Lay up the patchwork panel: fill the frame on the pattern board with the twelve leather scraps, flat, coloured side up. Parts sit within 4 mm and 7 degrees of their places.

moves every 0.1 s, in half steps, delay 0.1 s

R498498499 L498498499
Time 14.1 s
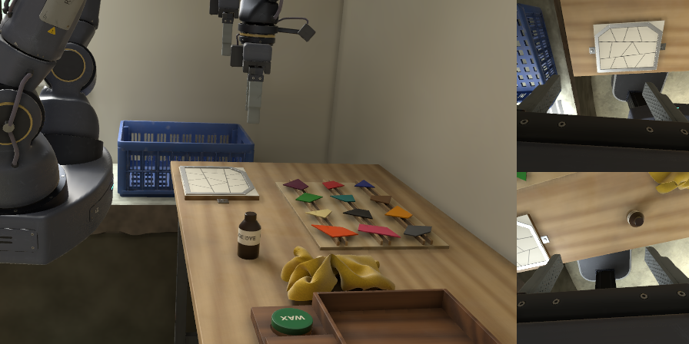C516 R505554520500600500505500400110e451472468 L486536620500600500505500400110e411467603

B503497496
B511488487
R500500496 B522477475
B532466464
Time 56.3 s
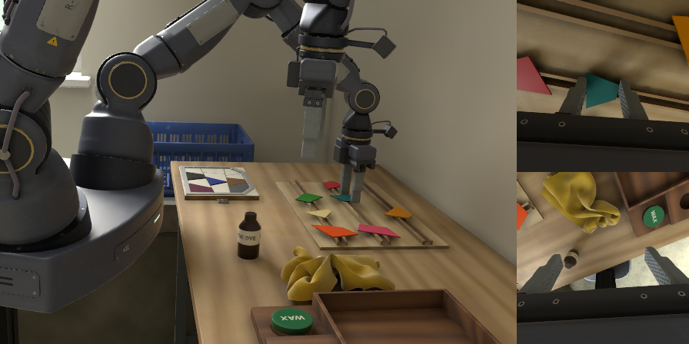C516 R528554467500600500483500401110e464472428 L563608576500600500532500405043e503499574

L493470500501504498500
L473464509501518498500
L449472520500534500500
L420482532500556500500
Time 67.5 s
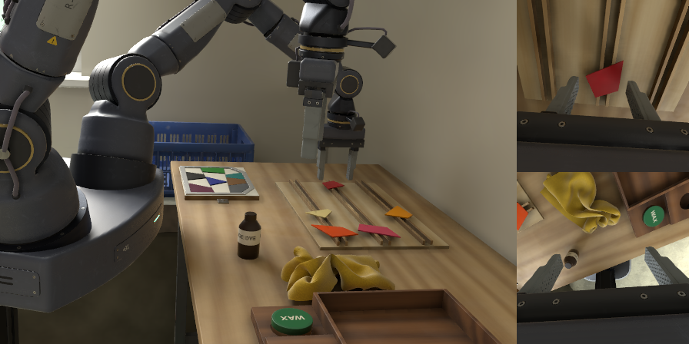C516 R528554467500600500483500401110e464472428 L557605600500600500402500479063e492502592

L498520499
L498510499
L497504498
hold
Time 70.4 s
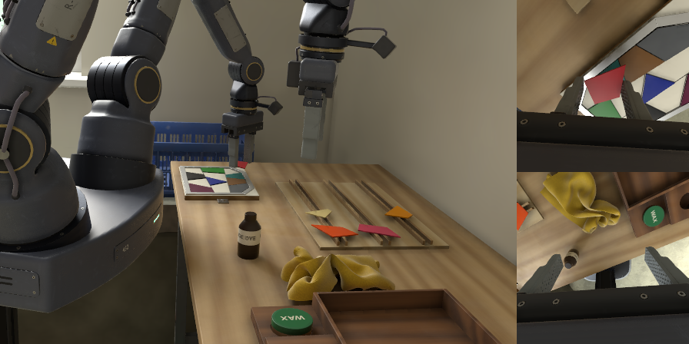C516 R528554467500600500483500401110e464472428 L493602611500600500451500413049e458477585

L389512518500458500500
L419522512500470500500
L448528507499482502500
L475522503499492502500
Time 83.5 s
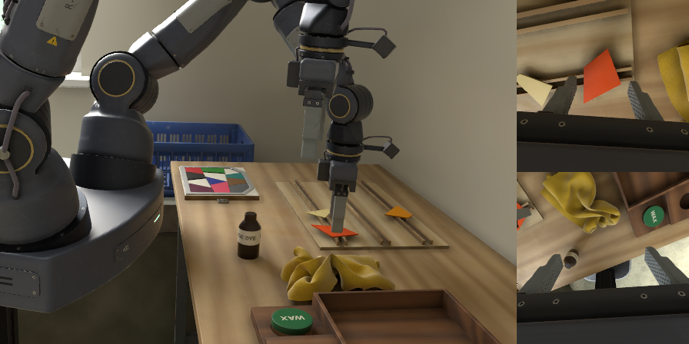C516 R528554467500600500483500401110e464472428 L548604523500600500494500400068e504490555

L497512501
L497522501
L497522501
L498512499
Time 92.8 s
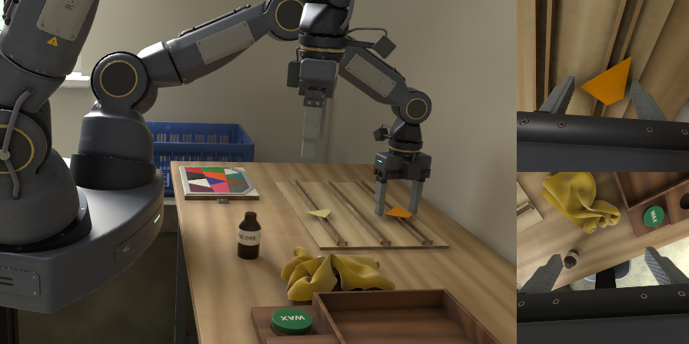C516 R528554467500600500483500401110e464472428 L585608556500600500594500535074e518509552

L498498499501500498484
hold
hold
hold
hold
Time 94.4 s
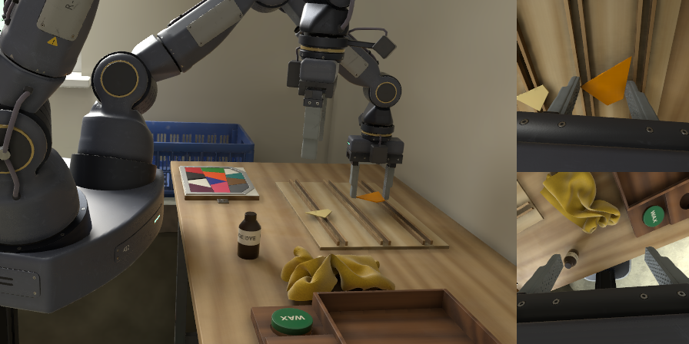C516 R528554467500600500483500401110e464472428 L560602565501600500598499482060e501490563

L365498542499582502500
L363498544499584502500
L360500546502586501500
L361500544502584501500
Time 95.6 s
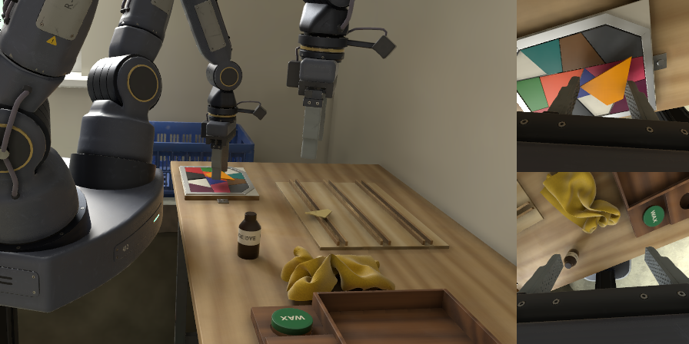C516 R528554467500600500483500401110e464472428 L482604591501600500473500404060e456473579

L471522508501518503500
L488512504
hold
hold
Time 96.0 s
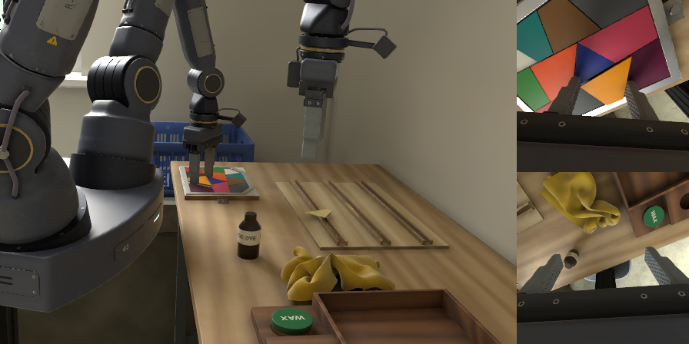C516 R528554467500600500483500401110e464472428 L477608592500600500462500408060e458475581

hold
hold
L500498500
hold
hold
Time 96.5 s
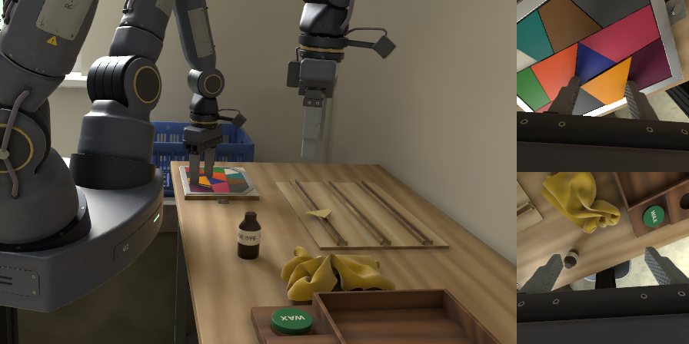C516 R528554467500600500483500401110e464472428 L477608593500600500462500407060e458475581

hold
L498498499500502500505
hold
hold
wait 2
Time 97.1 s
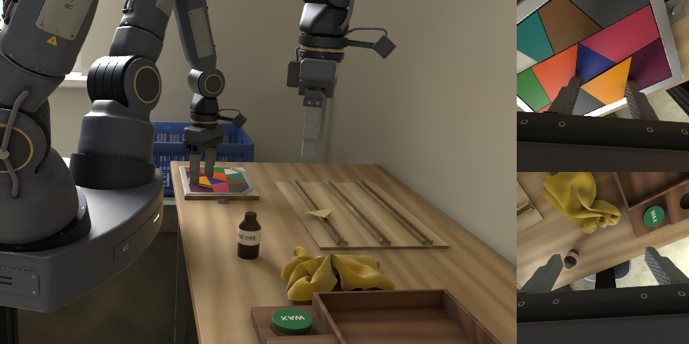C516 R528554467500600500483500401110e464472428 L477608593500600500461500408065e458475581

hold
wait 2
L499484497
L503470495
L521466482
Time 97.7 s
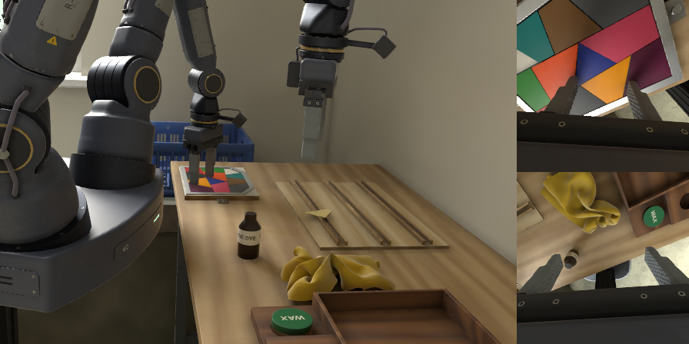C516 R528554467500600500483500401110e464472428 L478606593500600500461500408065e456473579

L546474468501502498500
L577484449500506500500
L598492434500506500500
L611498426500506500500
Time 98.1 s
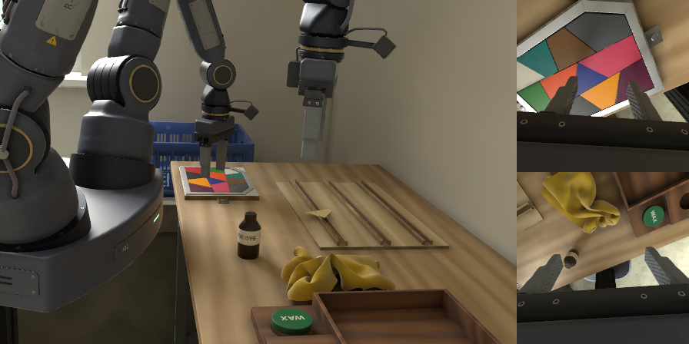C516 R528554467500600500483500401110e464472428 L489602585500600500459500409065e459472577

L612498424500506500500e565526513
L611498426498506499500
L611498426499506497500
L614500425499508497500
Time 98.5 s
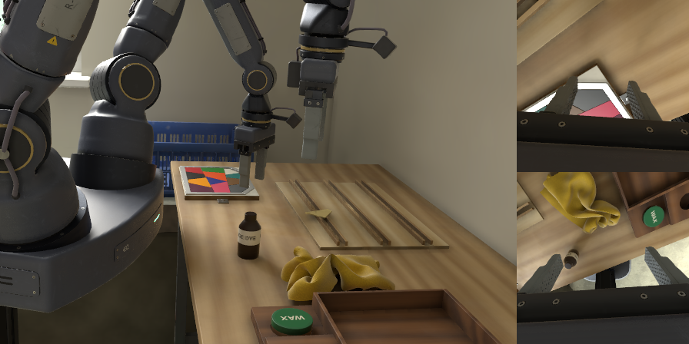C516 R528554467500600500483500401110e464472428 L513602570500600500455500411065e474478578

L611500426500508500500
L606502430500506500500
L598504434498506499500
L571508451
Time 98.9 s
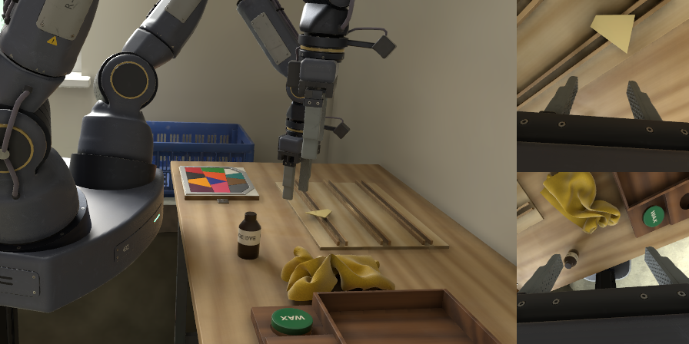C516 R528554467500600500483500401110e464472428 L536602555499600500451500413065e490486574

L545510467
L519506486501502498500
L505502496
hold
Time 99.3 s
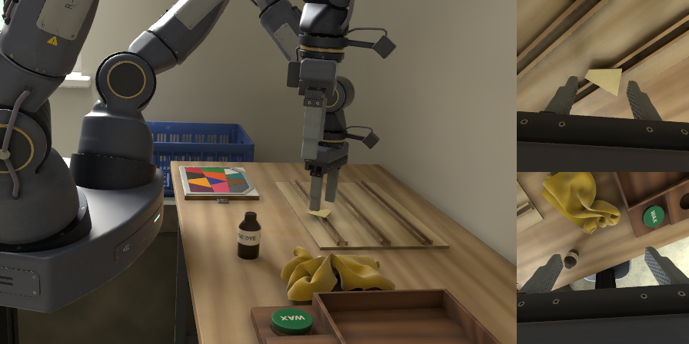C516 R528554467500600500483500401110e464472428 L545604549500600500449500414065e495489572

hold
L498510499
L498520499
L497520501
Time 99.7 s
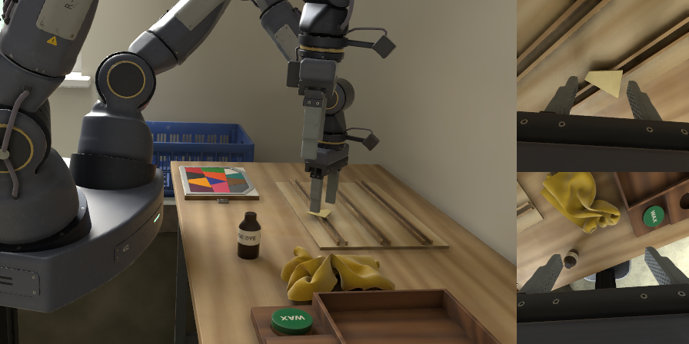C516 R528554467500600500483500401110e464472428 L545607549500600500449500414065e497490572

L499512502
hold
hold
hold
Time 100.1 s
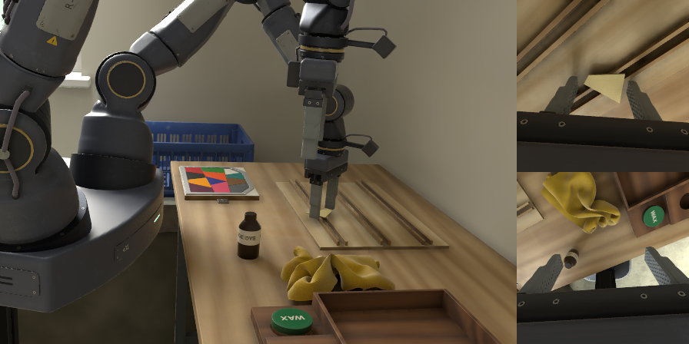C516 R528554467500600500483500401110e464472428 L545608549500600500449500414065e498491572

L498498499500500500484
hold
hold
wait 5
L497484501
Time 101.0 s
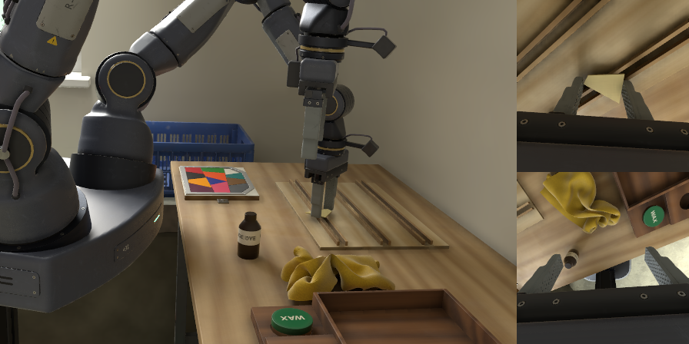C516 R528554467500600500483500401110e464472428 L545608549500600500449500414051e498491572

L493470503500498500500
L483466520500490500500
L464472541500478500500
L446484567500466500500
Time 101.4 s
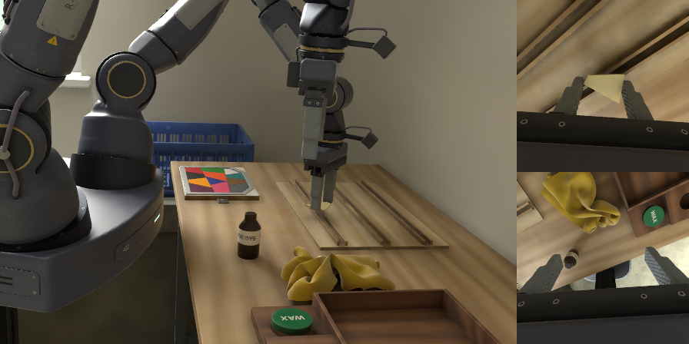C516 R528554467500600500483500401110e464472428 L542603554500600500456500410051e491487574

L434492586500458500500
L425498597500454500500
L425498597500454500500
L424498598500452500500
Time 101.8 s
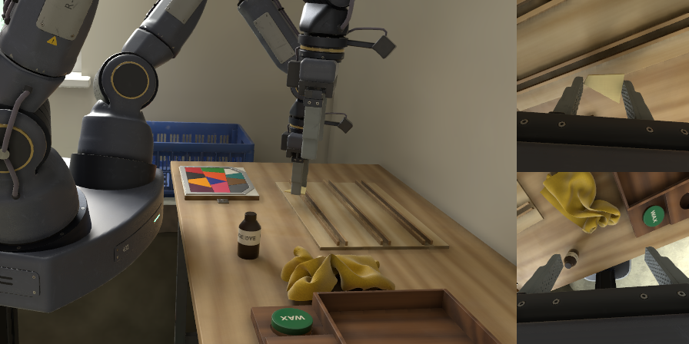C516 R528554467500600500483500401110e464472428 L529602570500600500482500402051e479481578

L425498597500452500500
L421500599502452501500
L422500597502452501500
L425498597500452500500
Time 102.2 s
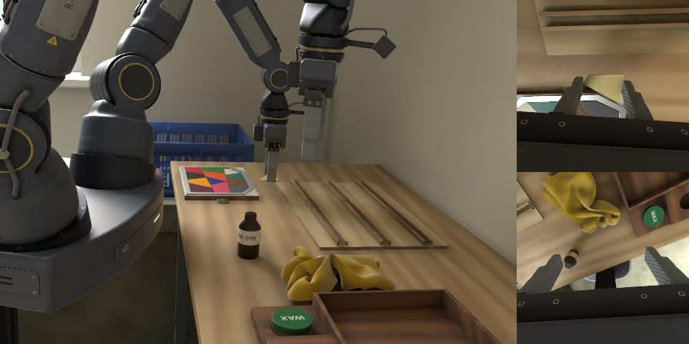C516 R528554467500600500483500401110e464472428 L511602594500600500521500402051e469478581

L425500597500454500500
L426506595502454501500
L430514588502458501500
L447522566500468500500
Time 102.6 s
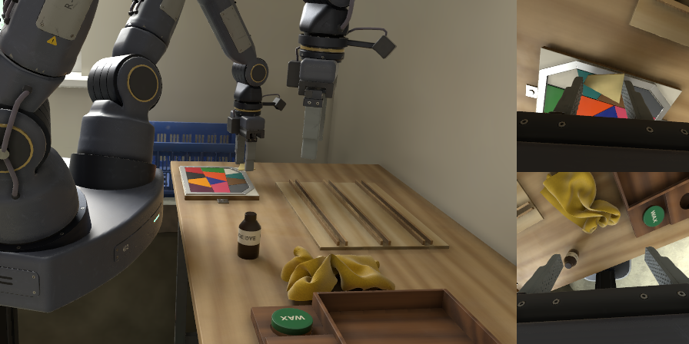C516 R528554467500600500483500401110e464472428 L497604613500600500551500414051e464479585

L467528541500480500500e497522531
L484522518e501516522
L494512506
L498502499501500498500
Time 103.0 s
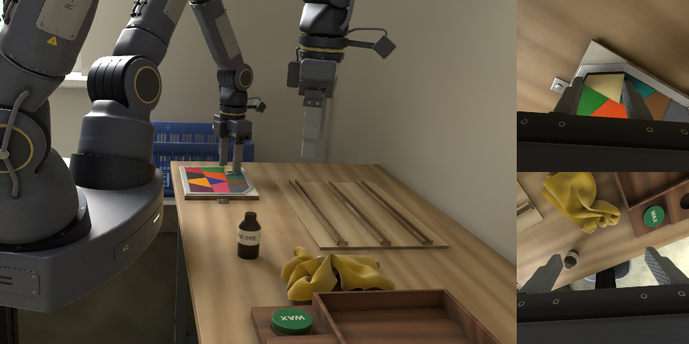C516 R528554467500600500483500401110e464472428 L492608619500600500558500419051e464482590

hold
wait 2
L499498497
hold
hold
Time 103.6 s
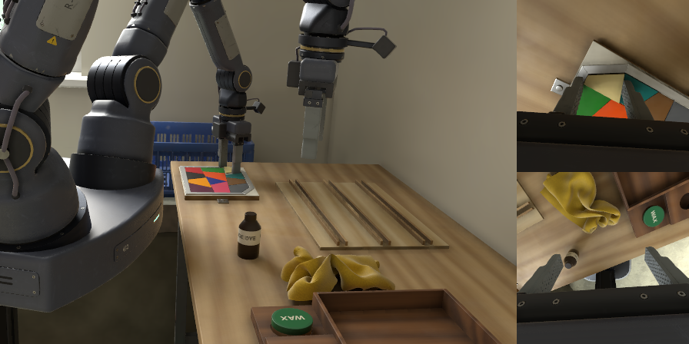C516 R528554467500600500483500401110e464472428 L492608619500600500559500419051e464482590

hold
L498500499500500500505
hold
L498498499
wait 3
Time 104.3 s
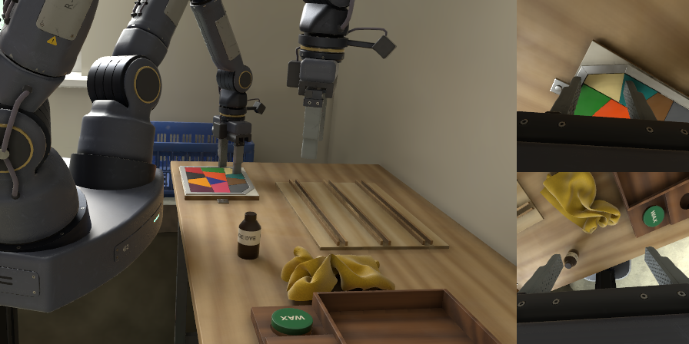C516 R528554467500600500483500401110e464472428 L492608619500600500559500419056e464482590

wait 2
L498476499500500500540
L502450501500500500540
L514420509500500500540
L524402515500500500540
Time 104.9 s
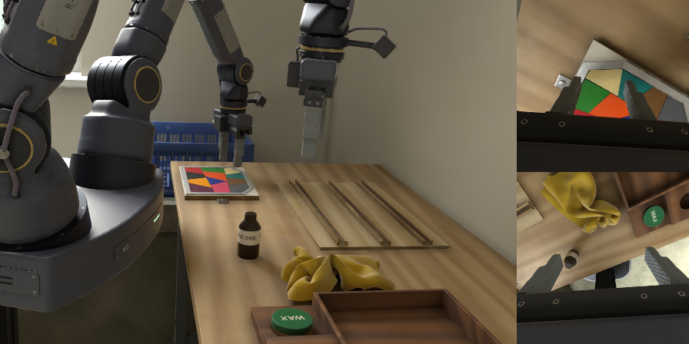C516 R528554467500600500483500401110e464472428 L493600619500600500559500419066e461478585

L535398522500500500540
L541408526500498500530
L535432522
L523456517500500500500
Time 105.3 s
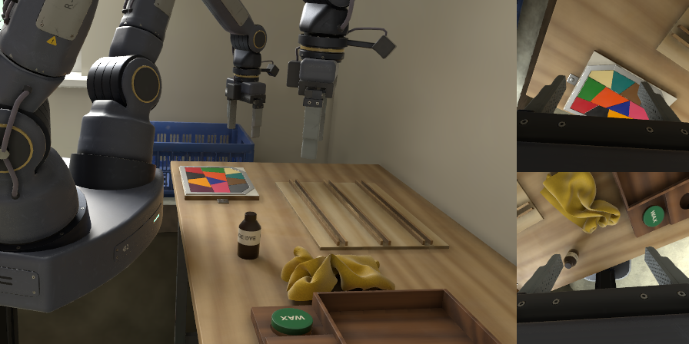C516 R528554467500600500483500401110e464472428 L501581624500600500559500419104e458474580

L510480506
L503492502
hold
hold
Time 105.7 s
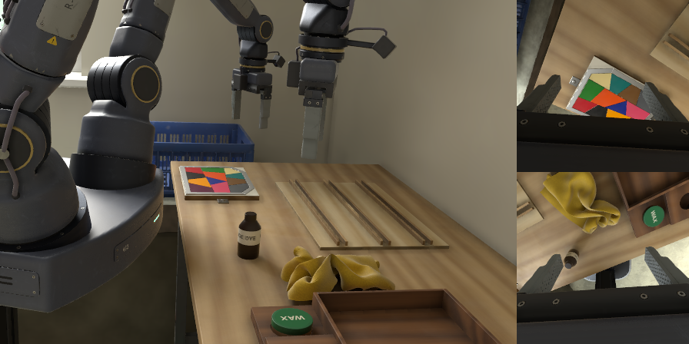C516 R528554467500600500483500401110e464472428 L503579625500600500559500419110e458474580

hold
hold
hold
hold
